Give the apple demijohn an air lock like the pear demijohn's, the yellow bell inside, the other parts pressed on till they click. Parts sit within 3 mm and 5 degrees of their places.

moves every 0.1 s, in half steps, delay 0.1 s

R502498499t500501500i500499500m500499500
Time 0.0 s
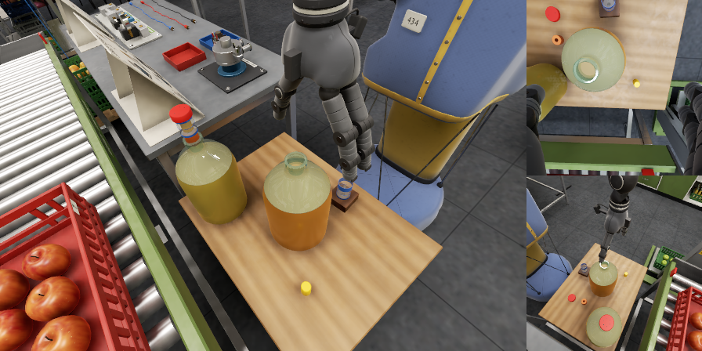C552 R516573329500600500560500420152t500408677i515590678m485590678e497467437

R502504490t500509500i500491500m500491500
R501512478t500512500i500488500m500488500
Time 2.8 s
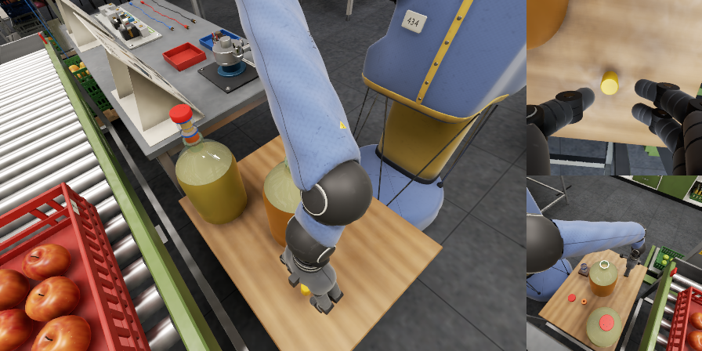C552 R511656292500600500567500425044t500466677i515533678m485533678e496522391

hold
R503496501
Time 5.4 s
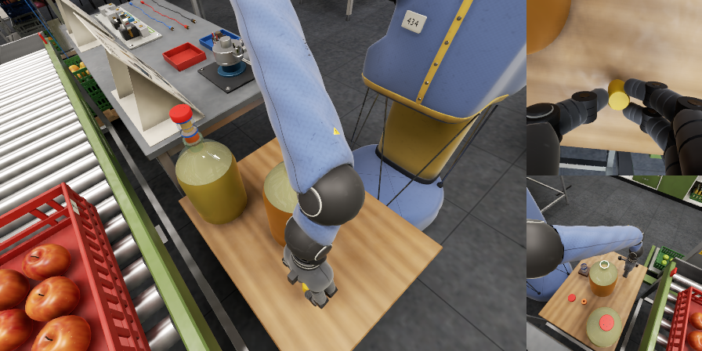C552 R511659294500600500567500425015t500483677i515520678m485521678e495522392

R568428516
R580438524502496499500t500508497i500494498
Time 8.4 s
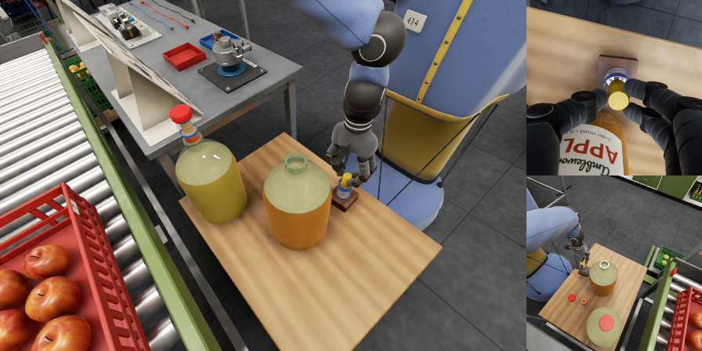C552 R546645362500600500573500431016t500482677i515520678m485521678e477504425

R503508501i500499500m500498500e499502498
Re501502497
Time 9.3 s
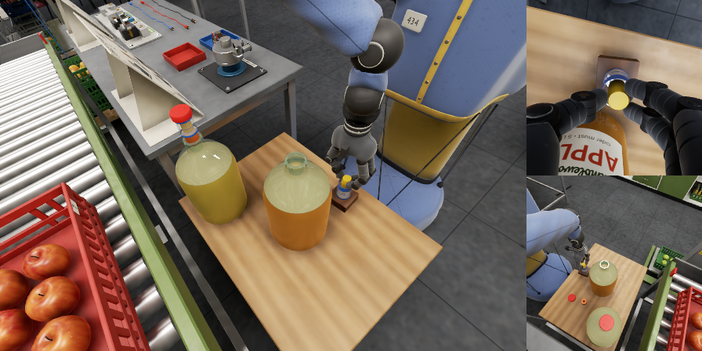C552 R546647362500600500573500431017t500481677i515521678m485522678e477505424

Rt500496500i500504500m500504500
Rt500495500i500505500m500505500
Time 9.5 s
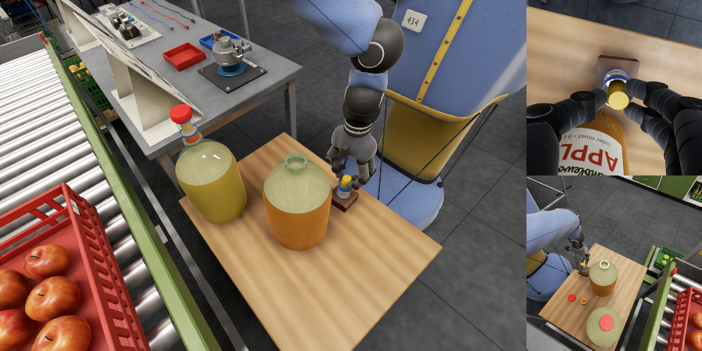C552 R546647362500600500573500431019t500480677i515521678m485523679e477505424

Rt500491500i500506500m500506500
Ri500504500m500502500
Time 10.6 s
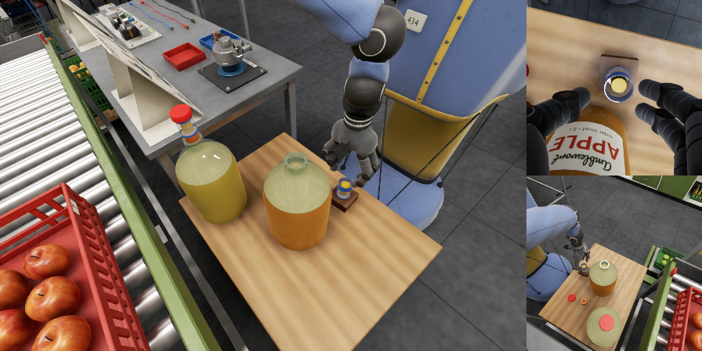C552 R545641363500600500573500431058t500459677i515540678m485540679e477501428

R440484557e466492587
R430500565502496499500e457506593
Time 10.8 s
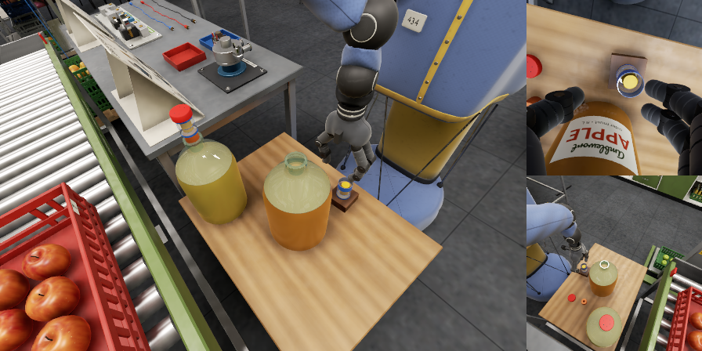C552 R540638367500600499574500433068t500453677i515545678m485544679e475498435

R426512567e457514593
R426526567501496502500e459524587
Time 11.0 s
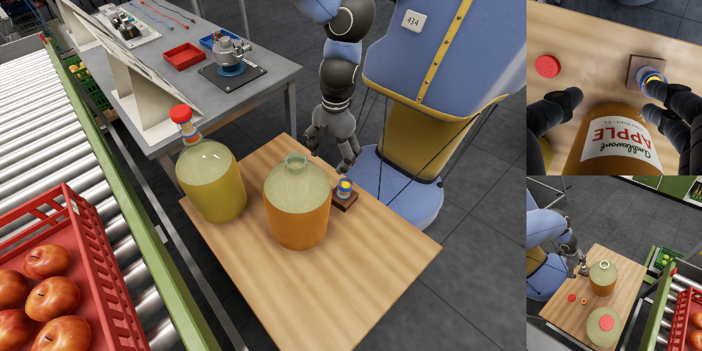C552 R533638374500600499575499434070t500453676i515545678m485545679e471498445

R430536565501494502500e461532582
R436548558501494502500e463542571
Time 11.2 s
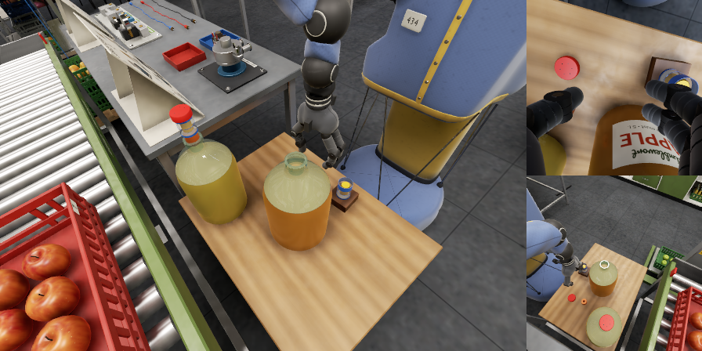C552 R524641381501600500576499435070t500453676i515545678m485545679e466500455

R442560551501496502500e466550558
R455566541501498502500e472552541
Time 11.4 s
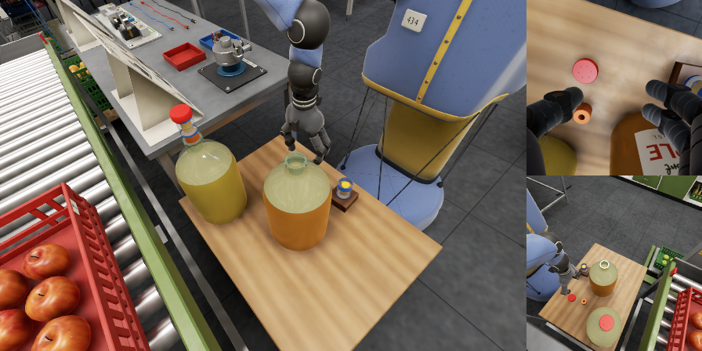C552 R517646388501600500577499437070t500453676i515545678m485545679e462504463

R467564530501498502500e477550523
R481550517501498502500e483540507
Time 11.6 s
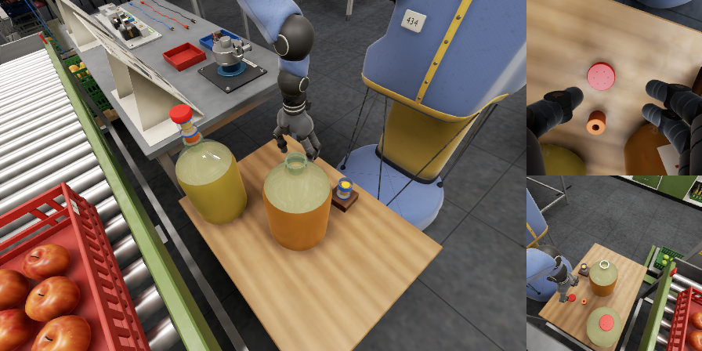C552 R512653393501600500578499437070t500453676i515545678m485545679e459510468

R492536508
R499518503
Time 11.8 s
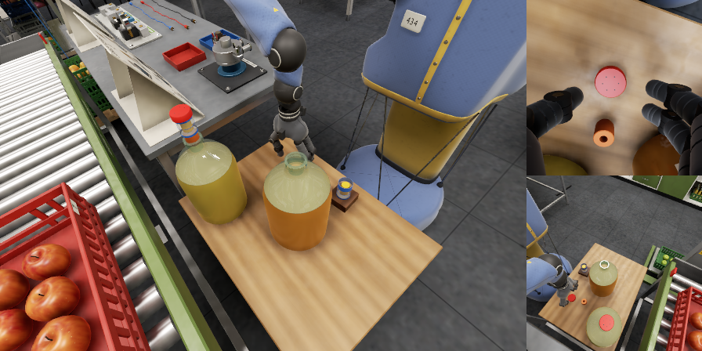C552 R509659395501600500578500438070t500453676i515545678m485545679e457514469

hold
hold
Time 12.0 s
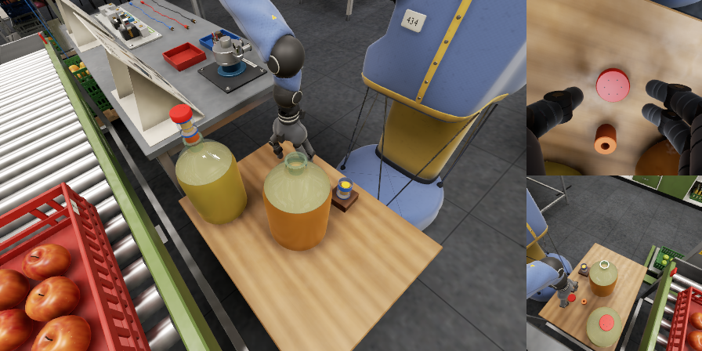C552 R509662395500600500578500438070t500453676i515545678m485545679e457516468

hold
R501512502t500504500i500496500m500496500e489532509
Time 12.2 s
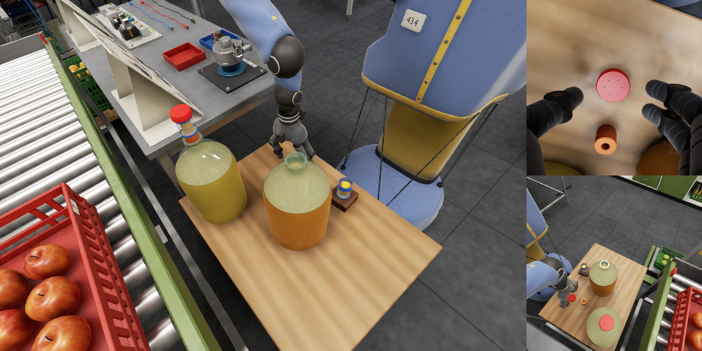C552 R509662395500600500578500438070t500453676i515545678m485545679e457516468

R499528503t500505500i500495500m500495500e479562516
R499536503t500505500i500495500m500495500e481562511
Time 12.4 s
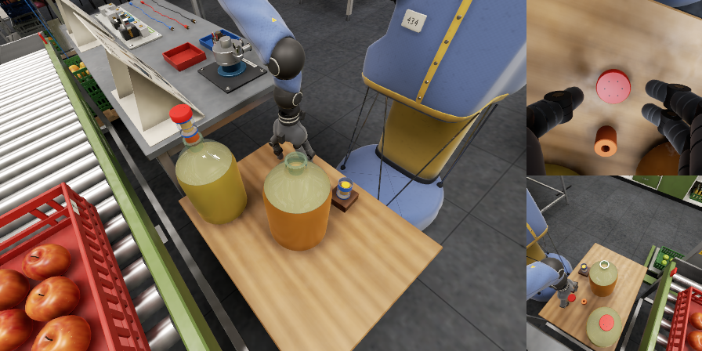C552 R509664396500600500578500438067t500454676i515544678m485544679e456518469

R501534502t500505500i500495500m500494500e487544501
R504526500t500505500i500495500m500494500e492528497
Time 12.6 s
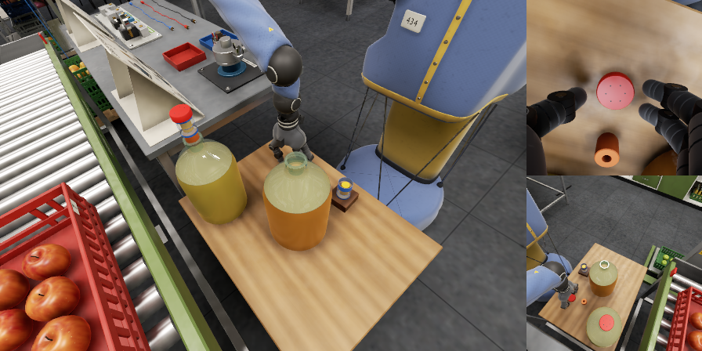C552 R508668396500600500578500438061t500457676i515541678m485541679e454525470

R504516498t500505500i500495500m500494500e497516497
R503506501t500505500i500495500m500494499
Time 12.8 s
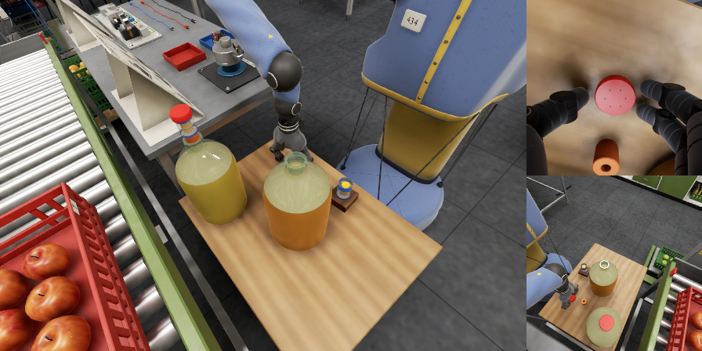C552 R509671396500600500578500438055t500460677i515538678m485537679e453528469

Rt500505500i500495500m500494500
Rt500505500i500495500
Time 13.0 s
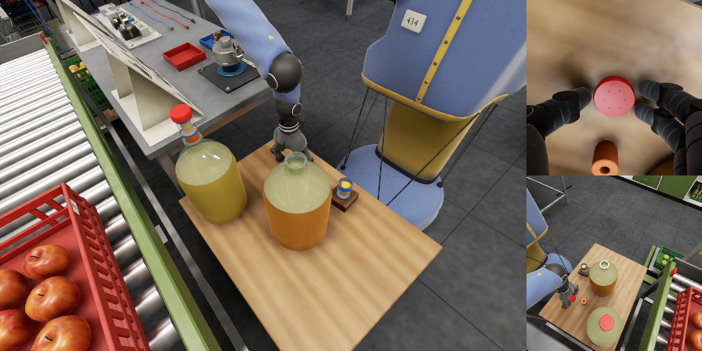C552 R509671396500600500578500438050t500463677i515536678m485535678e453528469

Rt500505500i500495500m500495500
Rt500501500i500495500m500499500
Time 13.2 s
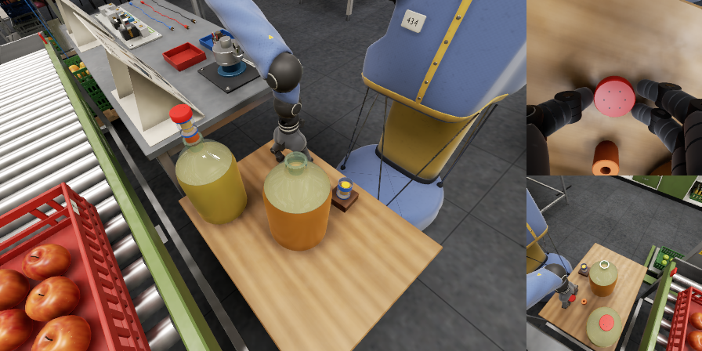C552 R509671396500600500578500438045t500465677i515534678m485532678e453528469

Rt500499500i500495500
Rt500499500i500495500
Rt500506499i500496499m500496499
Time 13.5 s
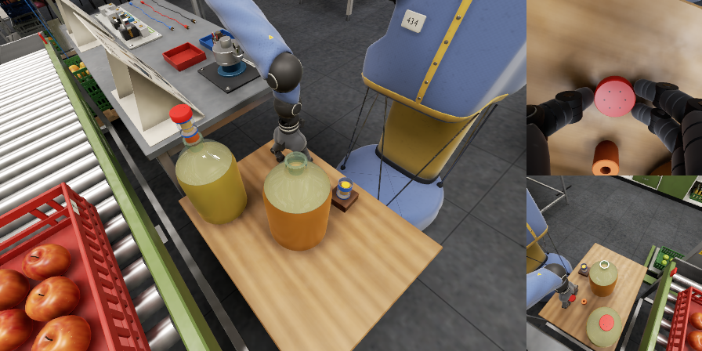C552 R509671396500600500578500438044t500465677i515531678m485532678e453528469

Rt500517495i500489497m500488497
Rt500527491i500482494m500481494
R502498499t500528490i500480494m500479494
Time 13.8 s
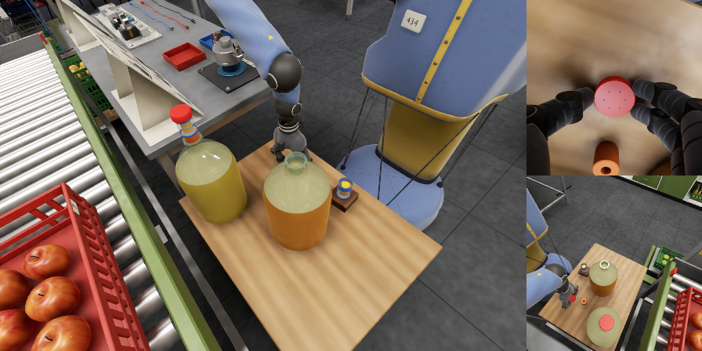C552 R508671396500600500578500438041t500467676i515530678m485530678e453528469

R502484499
R504464498i500479494m500479494
